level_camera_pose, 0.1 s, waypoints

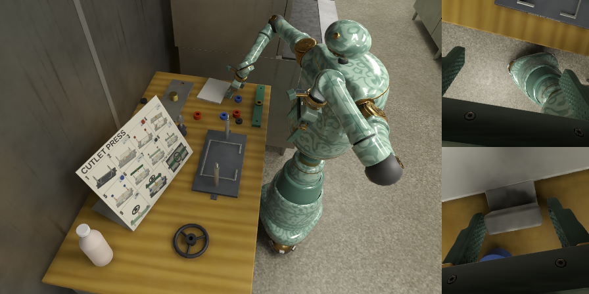R 93 1087 1364, -32 94 11, 34 0 94, 71. L 265 712 716, -33 94 5, 16 0 99, 110. Base. Camera 2051, 2 76 65, 100 -3 0
R523772591468594511534500594071 L566678429467594505516500599110 B500500500

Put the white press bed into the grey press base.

R523772591468594511534500594031
